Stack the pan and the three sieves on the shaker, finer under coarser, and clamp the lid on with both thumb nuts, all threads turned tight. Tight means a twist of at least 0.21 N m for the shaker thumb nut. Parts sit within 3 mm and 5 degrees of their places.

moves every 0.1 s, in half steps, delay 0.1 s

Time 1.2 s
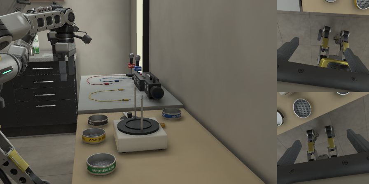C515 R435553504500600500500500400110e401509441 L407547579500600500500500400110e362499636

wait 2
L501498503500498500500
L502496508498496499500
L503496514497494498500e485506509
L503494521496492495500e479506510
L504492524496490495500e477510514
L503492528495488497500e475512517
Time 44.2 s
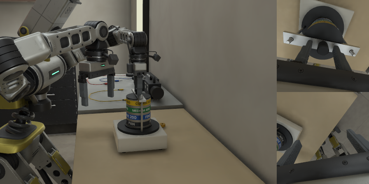C515 R469564462500600500443500418110e424523408 L501573526500600500518500402050e472519592

L509442530500468500500e480470516
L521448563500450500500e478476538
L532476594500434500500e476490563
L538506612499424502500e479502574
L538526612499420502500
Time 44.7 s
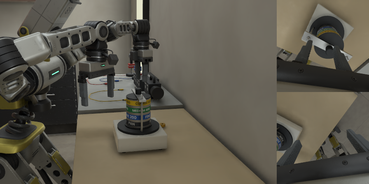C515 R469564462500600500443500418110e424523408 L505563538501600500552499415050e468515600

L534546603500418500500
L530570590500418500500
L527590577500420500500
L525602566502422501500e496532533
L522606562502424501500e498532525
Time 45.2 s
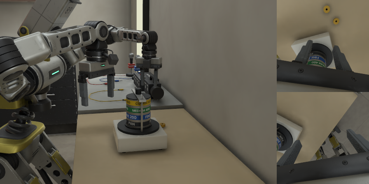C515 R469564463500600500443500418110e424523408 L515581567500600499599500483050e464523619

L522606562500424500500e501538524
L519602555500428500500
L515594543500434500500e507552519
L509574527501448498500
L504550512501466498500
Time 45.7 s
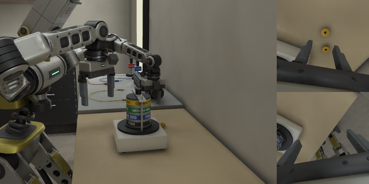C515 R469564462500600500443500418110e424523408 L520609581500600499588501547050e465535624

L502526501500482500500
L500512500
L500502500
hold
hold
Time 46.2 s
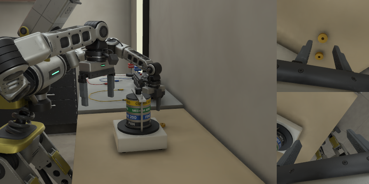C515 R469564462500600500443500418110e424523408 L520614582500600499582500558050e466536623

hold
L500514500
L500530500
L500550500
L498560499
L498554499
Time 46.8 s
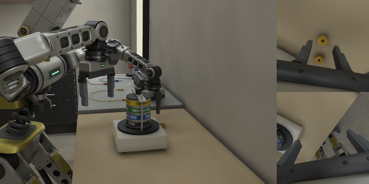C515 R469564462500600500443500418110e424523408 L520622582500600500582501557050e467541622

L500536500e503530502
L500518500
hold
hold
hold
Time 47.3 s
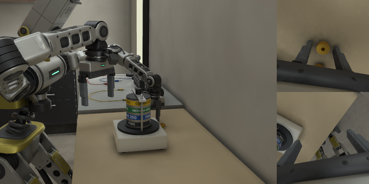C515 R469564462500600500443500418110e424523408 L520629582500600500582500557050e468545622

hold
L500500500500500500460
L500500500500500500460
L500500500500500500460
L500500500500500500490
L500492500500498500490
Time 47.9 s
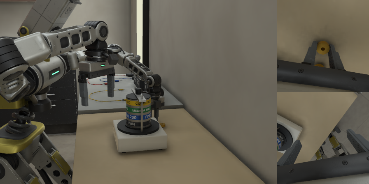C515 R469564462500600500443500418110e424523408 L520629582500600499582500557027e468545622

L500478500500494500490
L498456496500480500500
L493436488500460500500
L488422478500442500500
L482416472500428500500
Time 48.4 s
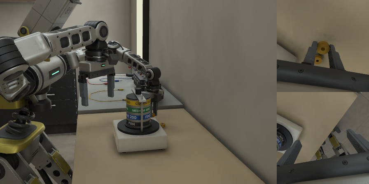C515 R469564462500600500443500418110e424523408 L519618580500600499567500574027e466540624

L480416468500422500500
L479418465499420502500e490450489
L481418467499418502500
L481416467499418502500
R500500500 L479416465499418502500
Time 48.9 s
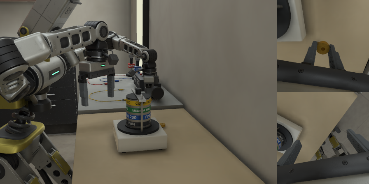C515 R469564462500600500443500418110e424523408 L514595571501600499499501600027e464528622

L479418465500418500500
L479418465502418501500
L481418467501418503500e485448471
L481418467499420502500e482446469
L481418467500420500500e480448468
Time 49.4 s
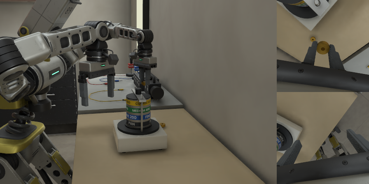C515 R469564462500600500443500418110e424523408 L508570561500600499425500566027e459511614

L477426462500418500500e479452465
L472442451499418502500e480456461
L467464443499422502500
L465486440500426500500
L472504451500438500500
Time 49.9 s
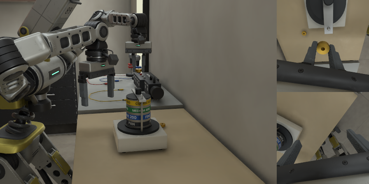C515 R469564462500600500443500418110e424523408 L501556549500600500400500504027e455502606

L486516474500458500500
L497518493499478502500
L500510500497492501500
hold
hold
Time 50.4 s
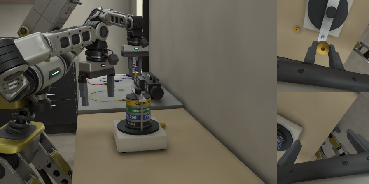C515 R469564462500600500443500418110e424523408 L498559544500600499403500476027e454499601

hold
L502510501
L500522500
L500534500
L500540500
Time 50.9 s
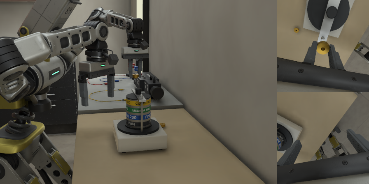C515 R469564462500600500443500418110e424523408 L498564544500600499403500477027e455500602

L502536501
L500526500
L500512500
hold
hold
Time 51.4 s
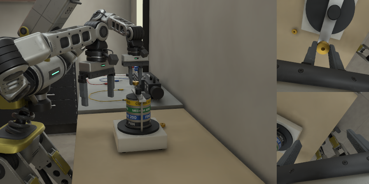C515 R469564462500600500443500418110e424523408 L498570544500600499403500477027e456501602

hold
L500502500
L498504499
L497510501
L499516502
L502518501
L501516498500508500500
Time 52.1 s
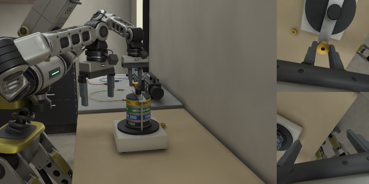C515 R469564462500600500443500418110e424523408 L498572544500600499403500477027e457502602

L500510500501548498500
L500504500501594498500
L500504500500616500500
L501504498501620498500e517526514
L500504500501620498500
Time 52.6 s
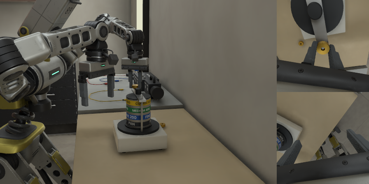C515 R469564462500600500443500418110e424523408 L498573544500600499406500534027e460507605

L500504500500620500500
L498504499500620500500
L498504499501620498500e512524508
L498504499500620500500
L498504499500620500500
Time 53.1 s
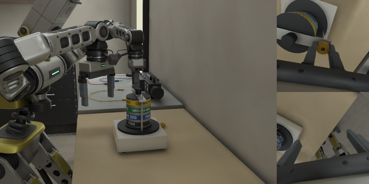C515 R469564462500600500443500418110e424523408 L498574544500600500489500599027e464514608

L498504499500620500500
L498504499500622500500e510520506
L499504502500622500500
L499504502501620498500
L499504502501620498500
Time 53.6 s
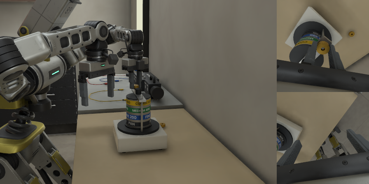C515 R469564462500600500443500418110e424522408 L498574544500600499585500553027e467520609

L499504502501620498500e508520503
L499504502501620498500
L499504502501620498500
L499504502501620498500e506518502
L500504500501620498500
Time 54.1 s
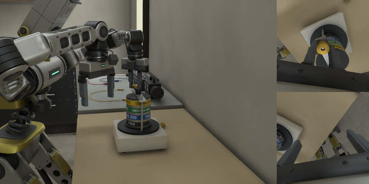C515 R469564462500600500443500418110e424523408 L498574544500600499585500447027e470526610

L502504501501620498500
L502504501501620498500e506516502
L502504501501620498500
L502504501501622498500
L502504501500622500500
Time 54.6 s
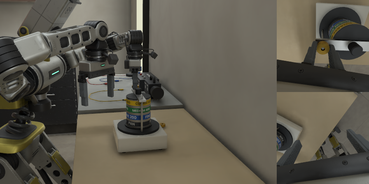C515 R469564462500600500443500418110e424523408 L498574544500600500489500401027e471530610

L502504501500612500500e503514502
L500504500501570498500
hold
L500504500500506500500
hold
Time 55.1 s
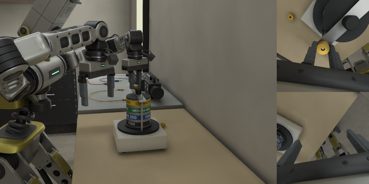C515 R469564462500600500443500418110e424523408 L498574544500600499423500436027e472533610

hold
L500504500500450500510
L500504500500400500500
L500502500500382500500e493484503
L500498500500382500500
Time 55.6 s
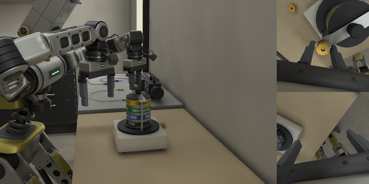C515 R469564462500600500443500418110e424523408 L498574544500600500461500408037e472531610

L500498500499382502500
L501500498499382502500e493480500
L500500500500380500500
L500498500500380500500
L500498500500382500500
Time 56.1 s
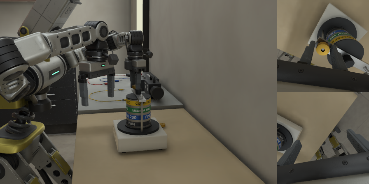C515 R469564462500600500443500418110e424523408 L498574544500600500557500418037e470527610

L501498498498382499500e491478499
L500500500498382499500
L500498500499382502500
L500500500499380502500
L500500500500380500500e489476495
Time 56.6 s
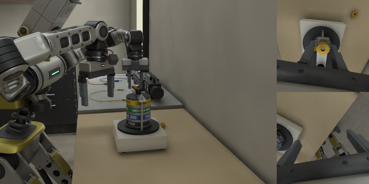C515 R469564462500600500443500418110e424523408 L498574544500600499599500515037e468522610

L500500500500382500500
L500500500500382500500
L500500500499382502500e489474495
L500500500499382502500
L500500500500382500500
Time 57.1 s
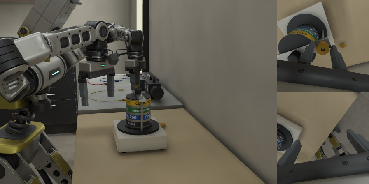C515 R469564462500600500443500418110e424523408 L498574544500600499529501596037e465516609

L500500500500380500500
L500500500500380500500e483472489
L500500500500382500500
L500500500500382500500
L500500500499382502500
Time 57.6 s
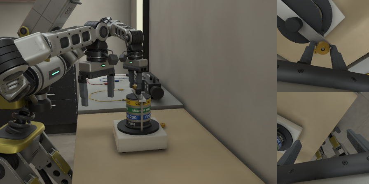C515 R469564462500600500443500418110e424523408 L498574544500600500427501568037e462509606

L500500500499382502500e481468481
L500498500500390500500
L500498500500430500500
L500500500500484500462
L500502500500546500500
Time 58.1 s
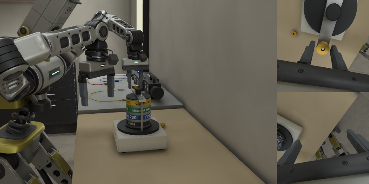C515 R469564462500600500443500418110e424523408 L498574544500600500403500477032e457502602

L500500500500596500500
L500500500500616500500
L500500500500618500500
L500500500501618498500
L500500500501618498500e512524510
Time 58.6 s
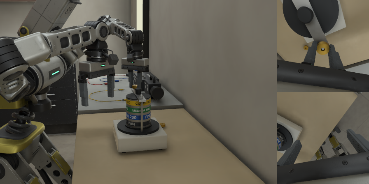C515 R469564462500600500443500418110e424523408 L498574544500600499416500555027e461509606

L500500500500620500500
L500500500500620500500
L500500500500618500500
L500500500500618500500e509520508
L500500500499620497500
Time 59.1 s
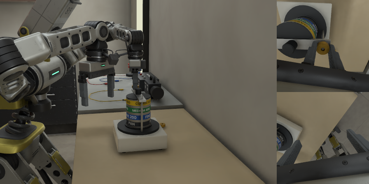C515 R469564462500600500443500418110e424523408 L498574544500600500513500599027e465516608

L500500500499620497500
L500500500500618500500
L500500500500618500500e508516503
L500500500501618498500
L500500500501620498500
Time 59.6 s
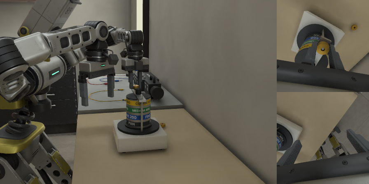C515 R469564462500600500443500418110e424523408 L498574544500600499595500532027e468522610

L500500500501620498500
L500500500501618498500
L500500500501618498500e504512500
L500500500501620498500
L500500500501620498500
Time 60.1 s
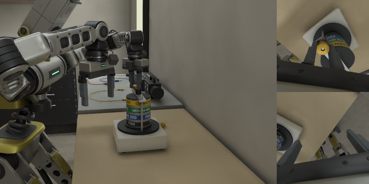C515 R469564462500600500443500418110e424523408 L498574544500600500570500428027e470527610

L500500500500618500500
L500500500500618500500e503512502
L500500500500620500500
L500500500500620500500
L500500500500610500500
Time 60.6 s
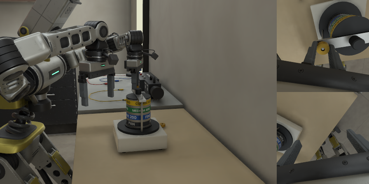C515 R469564462500600500443500418110e424523408 L498574544500600500466500406027e472531610

L500500500500568500500
L500500500500524500500
hold
hold
L500500500500452500510e496490502
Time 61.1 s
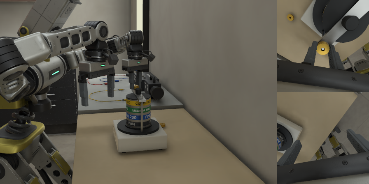C515 R469564462500600500443500418110e424523408 L498574544500600500423500436027e473534610

L500500500500402500500
L500500500500382500500
L500500500498382499500e493482503
L500500500498382499500
L500500500499380502500
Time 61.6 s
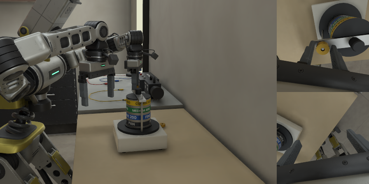C515 R469564462500600500443500418110e424523408 L498574544501600500492500400037e471530610

L500500500499380502500e493482500
L500500500500382500500
L500500500500382500500
L500500500497382501500e491480499
L500500500497382501500
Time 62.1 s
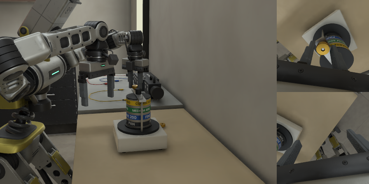C515 R469564462500600500443500418110e424523408 L498574544500600500592500460037e469525610

L498498499500382500500
L500500500502380501500
L500500500499380502500e490476496
L500500500498382499500
L500500500500382500500
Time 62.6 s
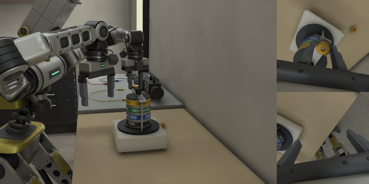C515 R469564462500600500443500418110e424523408 L498574544500600500583500556037e467520609

L500500500499382502500
L500500500499382502500e487474494
L500500500500382500500
L500500500500380500500
L500500500500380500500
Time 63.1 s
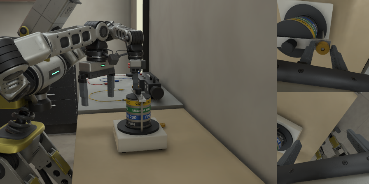C515 R469564462500600500443500418110e424523408 L498574544500600499486501599037e464514608

L500500500500382500500
L498500499499382502500e484470485
L500500500499382502500
L502498501500382500500
L500500500500390500500
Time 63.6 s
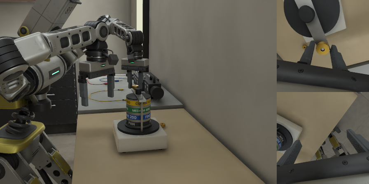C515 R469564462500600500443500418110e424523408 L498574544500600499405500530037e460507605

L500500500500430500500
L500500500500484500463
L500500500500546500500
L500500500500596500500
L500500500500616500500
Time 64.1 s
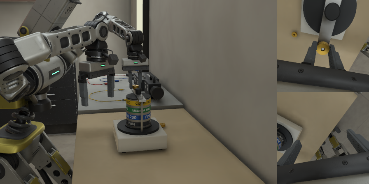C515 R469564462500600500443500418110e424523408 L498574544501600500400501492027e459504603

L500500500500618500500e515526514
L500500500500618500500
L500500500501620498500
L500500500501620498500
L500500500500618500500e512522508
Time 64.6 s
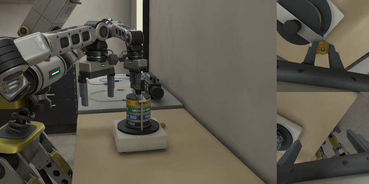C515 R469564462500600500443500418110e424523408 L498574544500600499449501586027e463512607

L500500500500618500500
L500500500501620498500
L500500500501620498500
L500500500500618500500e508520505
L500500500500618500500
